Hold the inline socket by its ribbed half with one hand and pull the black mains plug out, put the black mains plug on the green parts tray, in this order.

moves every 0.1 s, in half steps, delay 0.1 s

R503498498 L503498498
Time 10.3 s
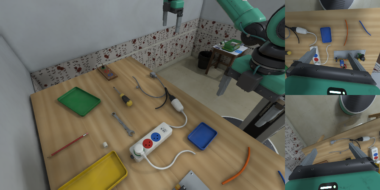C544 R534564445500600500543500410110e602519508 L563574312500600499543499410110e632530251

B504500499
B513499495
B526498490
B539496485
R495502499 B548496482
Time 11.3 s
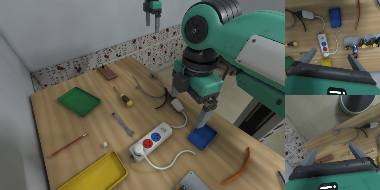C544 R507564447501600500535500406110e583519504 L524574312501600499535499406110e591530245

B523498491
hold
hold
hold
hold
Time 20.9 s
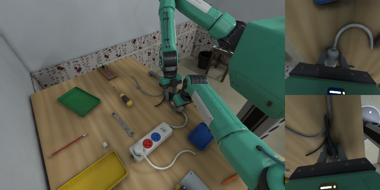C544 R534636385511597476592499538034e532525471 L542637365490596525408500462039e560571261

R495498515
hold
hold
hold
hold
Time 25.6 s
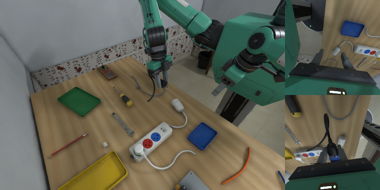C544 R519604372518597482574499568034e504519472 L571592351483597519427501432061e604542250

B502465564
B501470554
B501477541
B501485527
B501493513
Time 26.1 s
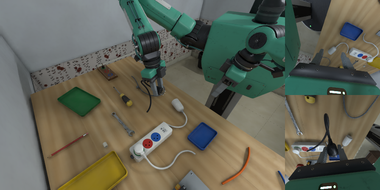C544 R513604362521597485559499581034e478519454 L569592350479597516441501419061e623542259

hold
hold
hold
hold
hold
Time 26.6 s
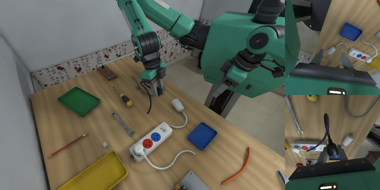C544 R513604360521597486558499582034e475519452 L569592350479597515442501418061e624542260

hold
hold
R476500503500514500500
R449502508500530500500
R423502511500544500500
R411502511500552500500
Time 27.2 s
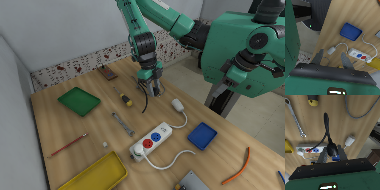C544 R508604361520597484566499575034e475521456 L569592350479597515442501418061e624542260

R407504512499554503500
R407504512499554503500
R405504513501554502500
R402504512501556502500
R402504512501556502500
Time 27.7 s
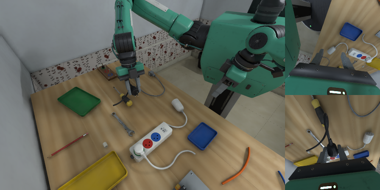C544 R484606364510597476593499537034e476528467 L569592350479597515442501418061e624542260

R405504513501554502500
R406504515501554502500
R404502516499554503500
R403502514499554503500
R404504516500554500500
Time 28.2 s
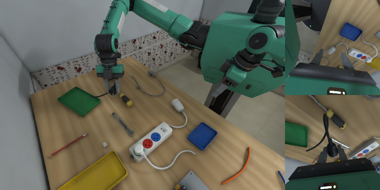C544 R458607367498597475599499488034e477530470 L569592350479597515442501418061e624542260

R404504516500556500500
R404502516499556503500
R406502515499554503500
R407502516501554502500
R407504516501554502500
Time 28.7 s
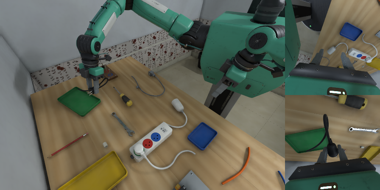C544 R432609371486597479582499442034e476527465 L569592350479597515442500418061e624542260

R409508515501554502500
R413522515499554503500
R422538514499552503500
R440560513498548501500
R459574509500540500500
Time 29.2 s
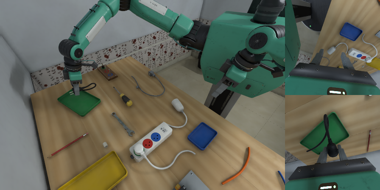C544 R407617375477597490541500409034e471526449 L569592350479597515442500418061e624542260

R480572505501524502500
R494558501
R503530501
hold
hold
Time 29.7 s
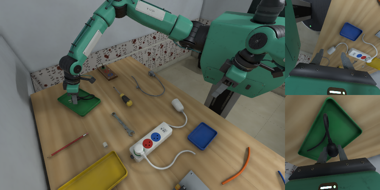C544 R403631376475597494527501404034e468530443 L569592350479597515442501418061e624542260

R503496501
R503498501
R503502501
R503506501
R503508501
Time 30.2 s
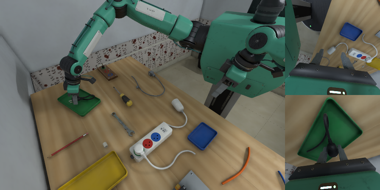C544 R403632376475597493527500404034e468531443 L569592350479597515442501418061e624542260

R503508501
R503508501
R503508501
R503508501
R502508499
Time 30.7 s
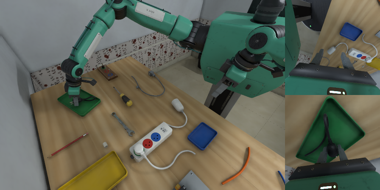C544 R403635376475597493527501404034e467532442 L569592350479597515442501418061e624542260

R502508499
R503508501
R503508501
R503496501
hold
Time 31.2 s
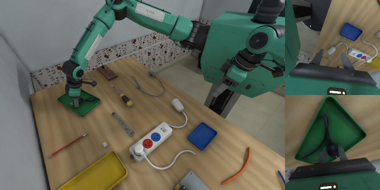C544 R402636376474596493527500404034e467533441 L569591350479597515442500418061e624542260

hold
hold
hold
hold
R504498500500500500519
hold
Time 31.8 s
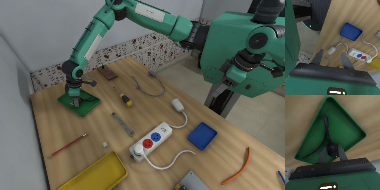C544 R402636376475597493527500404034e467533441 L569592350479597515442501418061e624542260

hold
R503496501
hold
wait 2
R505468501
R511438503
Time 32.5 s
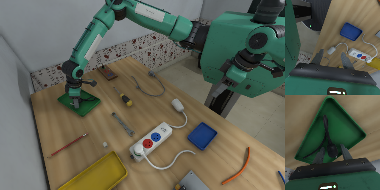C544 R403636376475597493527500404053e467533441 L569592350479597515442501418061e624542260

R521412504
R534402503
R553404499
R567414495
R567432495
